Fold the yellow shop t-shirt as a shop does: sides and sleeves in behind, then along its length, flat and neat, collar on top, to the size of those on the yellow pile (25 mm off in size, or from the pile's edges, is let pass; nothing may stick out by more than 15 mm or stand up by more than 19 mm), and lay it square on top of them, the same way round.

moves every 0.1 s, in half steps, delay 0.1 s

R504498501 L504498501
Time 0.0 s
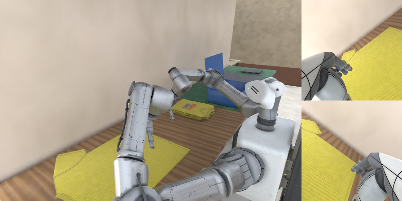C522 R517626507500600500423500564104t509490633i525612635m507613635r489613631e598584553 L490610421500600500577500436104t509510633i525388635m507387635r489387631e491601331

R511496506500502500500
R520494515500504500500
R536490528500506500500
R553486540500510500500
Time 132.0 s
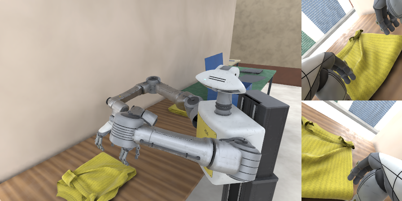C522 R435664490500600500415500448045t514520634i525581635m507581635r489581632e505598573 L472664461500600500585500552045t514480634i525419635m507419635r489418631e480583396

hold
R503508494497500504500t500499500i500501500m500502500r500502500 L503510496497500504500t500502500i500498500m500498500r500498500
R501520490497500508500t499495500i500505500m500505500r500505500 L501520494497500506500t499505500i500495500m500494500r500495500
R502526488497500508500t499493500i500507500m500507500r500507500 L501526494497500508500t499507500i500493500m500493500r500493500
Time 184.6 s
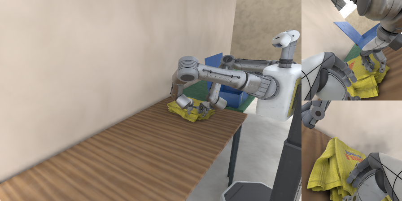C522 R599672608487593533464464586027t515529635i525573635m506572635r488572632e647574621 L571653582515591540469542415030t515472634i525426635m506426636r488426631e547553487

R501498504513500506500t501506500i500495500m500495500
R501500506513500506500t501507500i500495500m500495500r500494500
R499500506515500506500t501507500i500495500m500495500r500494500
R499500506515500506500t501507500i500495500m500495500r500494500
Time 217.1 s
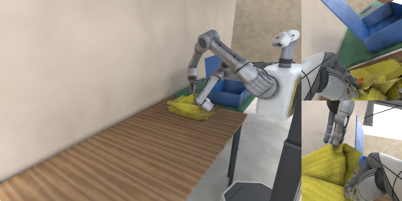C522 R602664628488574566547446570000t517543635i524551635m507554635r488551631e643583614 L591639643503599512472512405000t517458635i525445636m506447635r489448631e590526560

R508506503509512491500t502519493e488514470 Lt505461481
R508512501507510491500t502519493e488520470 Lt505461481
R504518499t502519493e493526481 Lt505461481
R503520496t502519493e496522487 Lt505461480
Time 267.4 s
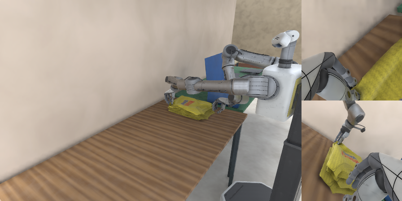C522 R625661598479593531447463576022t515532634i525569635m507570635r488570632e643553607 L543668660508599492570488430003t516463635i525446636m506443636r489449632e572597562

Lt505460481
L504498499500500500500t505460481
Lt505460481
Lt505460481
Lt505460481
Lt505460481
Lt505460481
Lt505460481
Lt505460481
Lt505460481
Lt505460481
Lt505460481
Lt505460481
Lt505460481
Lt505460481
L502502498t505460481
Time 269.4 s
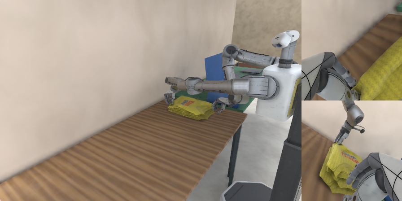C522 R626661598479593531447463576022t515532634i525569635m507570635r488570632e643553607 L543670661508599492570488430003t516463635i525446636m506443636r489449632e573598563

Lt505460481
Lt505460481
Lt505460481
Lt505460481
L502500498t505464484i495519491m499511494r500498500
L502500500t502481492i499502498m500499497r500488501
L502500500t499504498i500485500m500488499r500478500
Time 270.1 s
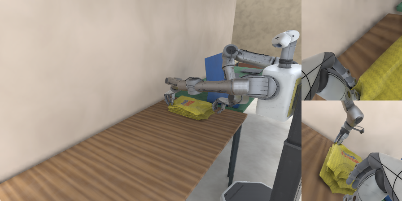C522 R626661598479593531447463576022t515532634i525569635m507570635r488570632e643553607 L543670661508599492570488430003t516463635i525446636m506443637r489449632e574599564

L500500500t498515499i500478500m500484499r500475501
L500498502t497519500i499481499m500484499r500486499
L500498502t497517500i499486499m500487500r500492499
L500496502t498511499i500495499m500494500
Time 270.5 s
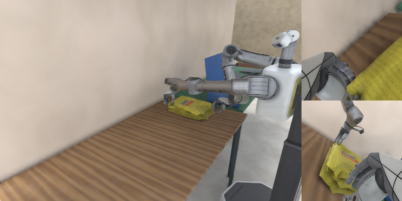C522 R625661598479593531447463576022t515532634i525569635m507570635r488570632e643553607 L542671662509599491570488430032t515474634i525425636m506427635r488423632e575599565

L500496502t500503500i500499500
Lt500497500
L502498500t501495501
L498498500
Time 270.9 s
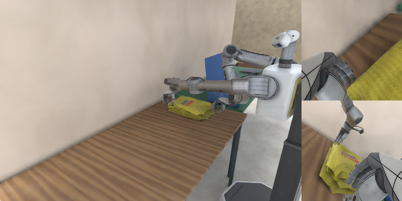C522 R626661598479593531447463576022t515532634i525569635m507570635r488570632e643553607 L541671663509599491570488430046t513483633i525420635m506420635r488421631e577599567

L500498500
L500498500
L502496500t500499500
L502492500
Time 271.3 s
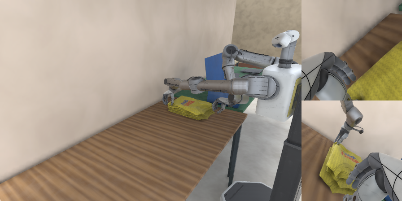C522 R626661598479593531447463576022t515532634i525569635m507570635r488570632e643553607 L540671664509599491570488430042t514479634i525421635m506421635r488421631e580599569

L502484498502502502500
L503472496504504503500t500499500
L501458494504506503500
L499452492505506505500
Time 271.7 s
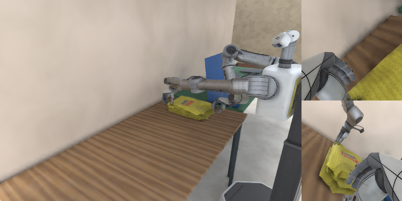C522 R626661598479593531447463576022t515532634i525569635m507570635r488570632e643553607 L540668665507599492569489428041t514478634i525421635m506421635r488421631e578598568

L500450488505508505500
L503452482504510503500
L506454475504512503500
L509458467504512503500
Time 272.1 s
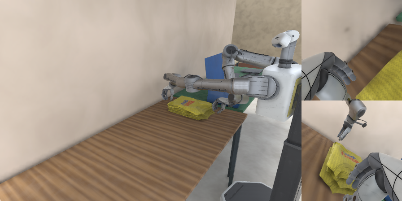C522 R626661598479593531447463576022t515532634i525569635m507570635r488570632e643553607 L539658663504600495565494424041t514478634i525421635m506421635r488421631e569593560

L512460457504512503500e456496443
L515462454504512503500
L515466452504512501500
L515468452502512500500
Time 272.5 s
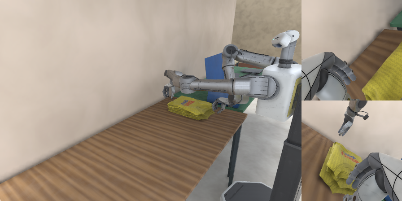C522 R625661598479593531447463576022t515532634i525569635m507570635r488570632e643553607 L540650655501600499558499418041t514478634i525421635m506421635r488421631e559591547

L515472454500512500500
L516474458500510500500
L516474458500508500500
L518474458498508500500
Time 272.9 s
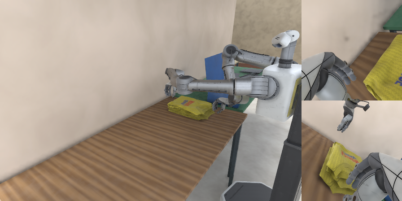C522 R626661598479593531447463576022t515532634i525569635m507570635r488570632e643553607 L543644645499600501551501414041t514478634i525421635m506421635r488421631e552588536

L519476456498508498500
L519476456498508498500
L519478454498508500500
L521478455500508500500
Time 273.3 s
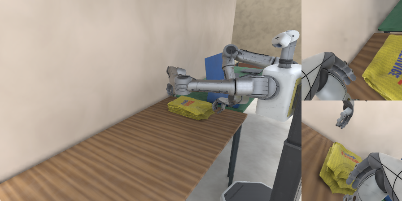C522 R626661598479593531447463576022t515532634i525569635m507570635r488570632e644553607 L546640637500600500547501412041t514478634i525421635m506421635r488421631e548585526

L521480455500508498500
L523482455498508498500
L523486455498506500500
L520488461498506500500
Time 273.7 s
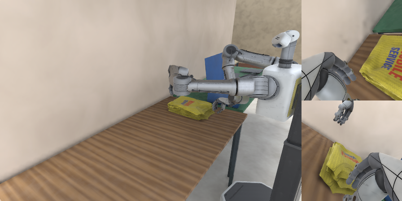C522 R626661598479593531447463576022t515532634i525569635m507570635r488570632e644553607 L550636627500600501541501409041t514478634i525421635m506421635r488421631e545583516

L517490470
L511494481500502500500
L507498493500502500500
L504498499
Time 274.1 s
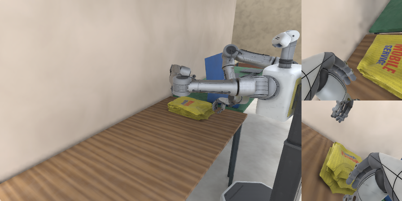C522 R626661598479593531447463576022t515532634i525569635m507570635r488570632e644553607 L553633619500600501538501407041t514478634i525421635m506421635r488421631e544581510

hold
hold
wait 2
L504498501
L504498503
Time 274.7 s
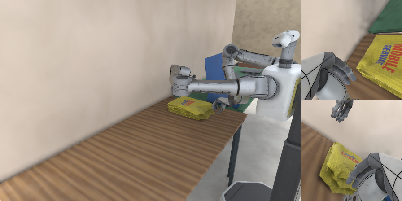C522 R626661598479593531447463576022t515532634i525569635m507570635r488570632e644553607 L553634619500600500537500407041t514478634i525421635m506421635r488421631e544581510

hold
hold
hold
L509496491
L515496482
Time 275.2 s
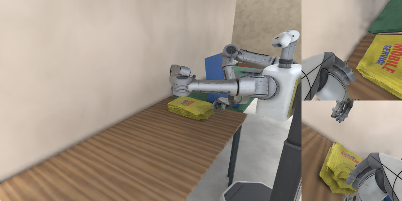C522 R626661598479593531447463576022t515532634i525569635m507570635r488570632e644553607 L554634619500600500537500407041t514478634i525421635m506421635r488421631e544581511

L523496469
L528494460
L533494456
L533496454
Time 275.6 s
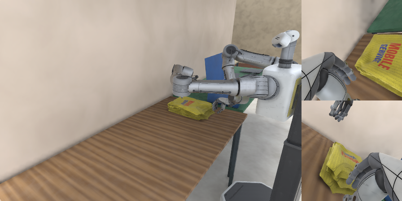C522 R625661598479593531447463576022t515532634i525569635m507570635r488570632e644553607 L557633615500600500537500407041t514478634i525421635m506421635r488421631e543580506

L533496454
L533494458
L525496467
L517498478
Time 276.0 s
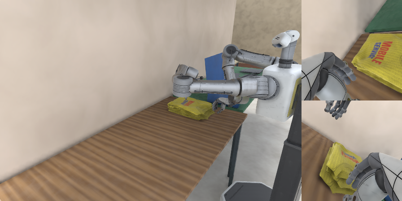C522 R626661598479593531447463576022t515532634i525569635m507570635r488570632e644553608 L564632604499600501537501407041t514478634i525421635m506421635r488421631e543578498

L510498489
hold
hold
hold
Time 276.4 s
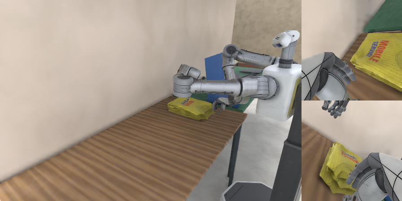C522 R626661598479593531447463576022t515532634i525569635m507570635r488570632e644553608 L566632601500600500537501407041t514478634i525421635m506421635r488421631e543577496

Le501474504
Le505444509
Le507430507
Le511428510
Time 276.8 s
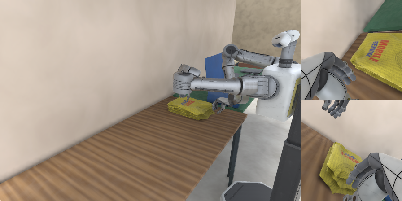C522 R625661598479593531447463576022t515532634i525569635m507570635r488570632e643553607 L566632601500600500537500407041t514478634i525421635m506421635r488421631e543571497

Le514428514
Le516432517
Le517434519
Le521436523
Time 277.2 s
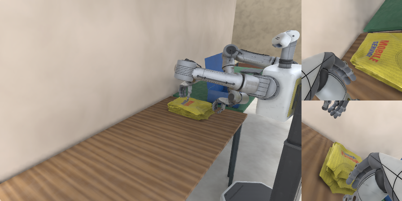C522 R626661598479593531447463576022t515532634i525569635m507570635r488570632e644553607 L566632601500600500537500407041t514478634i525421635m506421635r488421631e546556499

Le524434526
Le526436528
Le530436531
Le535436536
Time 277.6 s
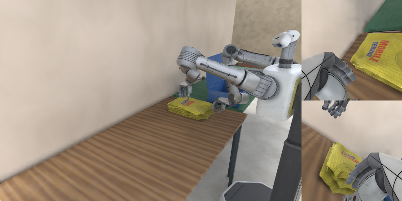C522 R626661598479593531447463576022t515532634i525569635m507570635r488570632e644553607 L566632601500600500537500407041t514478634i525421635m506421635r488421631e551541504

Le538436540
Le544438545
L500502498500502500500e537454540
L498508498502504500500e520480527
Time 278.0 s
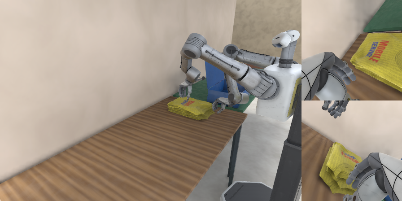C522 R626661598479593531447463576022t515532634i525569635m507570635r488570632e644553607 L566632601500600500537500407041t514478634i525421635m506421635r488421631e560527512

L494520499504510501500e500506514
L488532498504516501500
L486538498506520501500
L484542498508522501500
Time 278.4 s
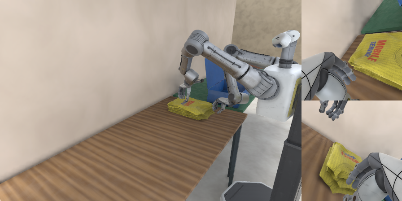C522 R626661598479593531447463576022t515532634i525569635m507570635r488570632e644553607 L564637601500600503530502405041t514478634i525421635m506421635r488421631e561526515

L484544498508522499500
L484544498508522499500
L484542500508522501500
L484544498508522501500e492530529
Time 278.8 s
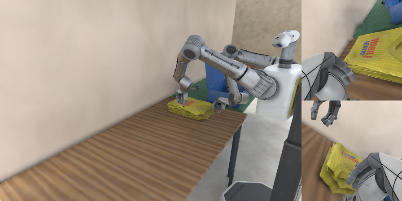C522 R625661598479593531447463576022t515532634i525569635m507570635r488570632e644553607 L560646601501600508514508401041t514478634i525421635m506421635r488421631e558532517

L484544498508522501500e485540520
L482542497508522499500e482546513
L484542498508522499500
L484542498508522501500
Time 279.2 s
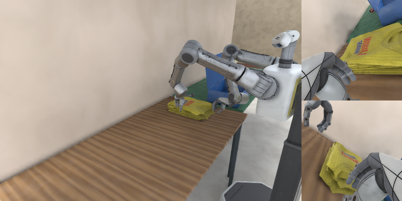C522 R625661598479593531447463576022t515532634i525569635m507570635r488570632e644553607 L556656601503599514497514401041t514478634i525421635m506421635r488421631e556539521

L482542499508522501500e479556505
L484542500508522501500e478562501
L482542497508520501500
L482540497508520501500
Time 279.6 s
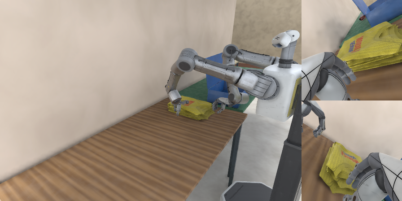C522 R626661598479593531447463576022t515532634i525569635m507570635r488570632e644553607 L552664601505598518482519403041t514478634i525421635m506421635r488421631e552550522

L486534500508518501500
L492524499506512501500
L498514500502506500500
hold
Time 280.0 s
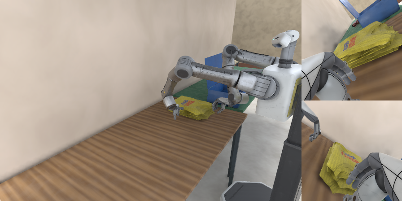C522 R625661598479593531447463576022t515532634i525569635m507570635r488570632e644553607 L548673601508597523468524408041t514478634i525421635m506421635r488421631e549559523

hold
L502496498
hold
hold
hold
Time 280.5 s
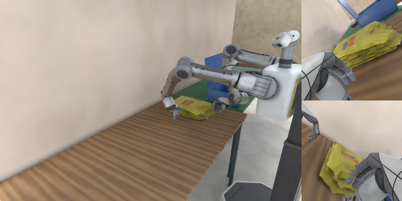C522 R625661598479593531447463576022t515532634i525569635m507570635r488570632e644553607 L548674601508597522467524409041t514478634i525421635m506421635r488421631e549560524

Lt501492500i501488501m500495502r500499500
Lt505469498i502465497m500477504r500487501
Lt511443487i503441482m500440494r498468500
Lt513433472i503445474m499426477r494438484
Lt512447469i502462475m498444473r493441475
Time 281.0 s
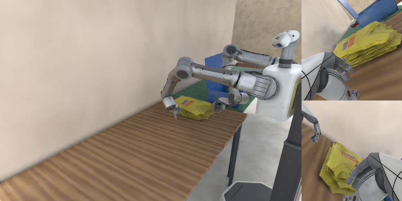C522 R626661598479593531447463576022t515532634i525569635m507570635r488570632e644553607 L548674601508597522467524409044t519449633i527385632m506392639r488406633e549560524

Lt506472479i501484486r495461476
Li500492492m499491491r498485487
Lt501496495r499495495
Lt499505504r500497498
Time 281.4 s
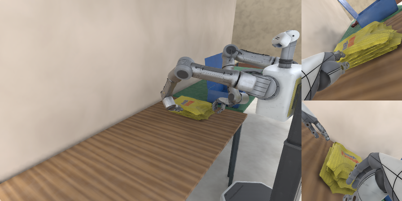C522 R626661598479593531447463576022t515532634i525569635m507570635r488570632e644553607 L548674601508597522467524409040t530398604i529347607m504336612r481346608e549560524

Lt499504502
Lt499505502
Lt499506502r500501500
Lt498508504
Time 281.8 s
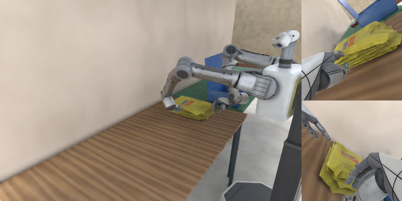C522 R626661598479593531447463576022t515532634i525569635m507570635r488570632e644553607 L548674601508597522467524409045t529401605i529345605m504334610r481343605e549560524

Lt497512508
Lt497515511
Lt496517512
Lt496519512
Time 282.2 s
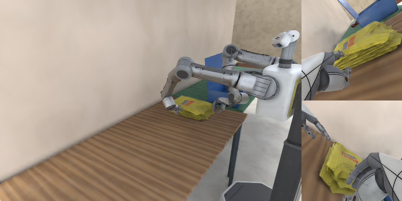C522 R626661598479593531447463576022t515532634i525569635m507570635r488570632e644553607 L548674601508597522467524409057t526413612i529345605m504334610r481344605e549560524

Lt496519510
Lt496519509
Lt496519507
Lt496519506
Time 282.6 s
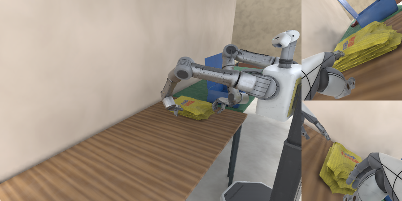C522 R626661598479593531447463576022t515532634i525569635m507570635r488570632e644553607 L548674601508597522467524409080t521436626i529345605m504334610r481344605e549560524

Lt499503502
Lt506471490
Lt512445470
Lt510453471
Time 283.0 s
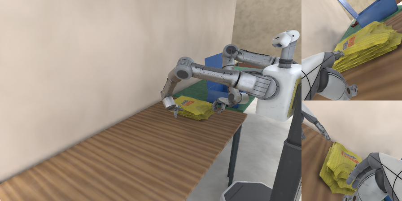C522 R626661598479593531447463576022t515532634i525569635m507570635r488570632e644553607 L548674601508597522467524409093t519448631i529345605m504334610r481344605e549560524

Lt506476482
Lt501496497
Lt501497497
hold
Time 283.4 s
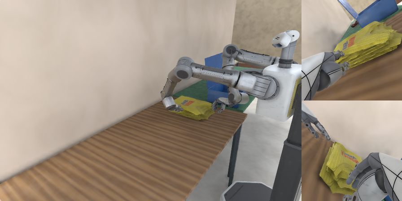C522 R626661598479593531447463576022t515532634i525569635m507570635r488570632e644553607 L548674601508597522467524409042t530398604i529345605m504334610r481344605e549560524

hold
L497504504502504500500
L493510509502506498500
L486518514502510498500
